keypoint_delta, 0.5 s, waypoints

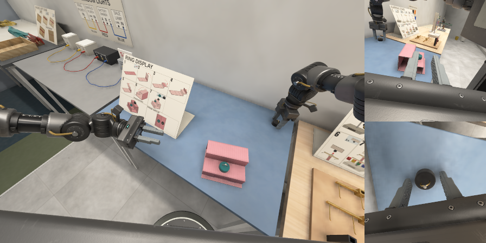R 505 562 471, 0 100 0, -15 0 -99, 57. L -82 392 262, 97 1 -25, -25 5 -97, 26. Base. Camera 1400, 0 76 65, 100 0 0

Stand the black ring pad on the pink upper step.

R500501500496500476503500524 L500500500 B500500500
